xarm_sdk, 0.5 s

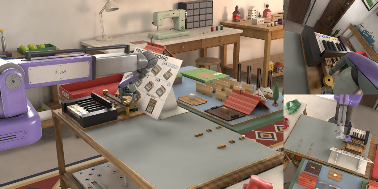R 619 255 96, 1 0 -100, -74 67 -1, 15, tips 15 24 122, 15 71 123, 6 36 87, -8 31 78, -18 32 70. Base. Camera -86 -1384 714, 41 86 -31, 90 -44 -4
arm.set_servo_cartesian([619.0, 254.7, 95.9, -179.5, 0.7, -132.1])
arm.set_gripper_position(138)
arm.move_thumb(15.1, 23.7, 122.0)
arm.move_index(15.4, 71.2, 123.0)
arm.move_middle(6.2, 36.4, 86.8)
arm.move_ring(-8.4, 31.2, 78.0)
arm.move_little(-18.3, 31.8, 70.2)
base.move(0.0, 0.0, 0.0)

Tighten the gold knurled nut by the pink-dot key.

arm.set_servo_cartesian([619.6, 255.5, 94.1, -180.3, -0.1, -114.2])
arm.set_gripper_position(43)
arm.move_thumb(15.3, 30.8, 122.0)
arm.move_index(15.9, 62.8, 122.0)
arm.move_middle(6.0, 36.4, 86.6)
arm.move_ring(-8.4, 31.1, 77.6)
arm.move_little(-18.1, 32.0, 70.7)
base.move(0.0, -0.1, 0.0)
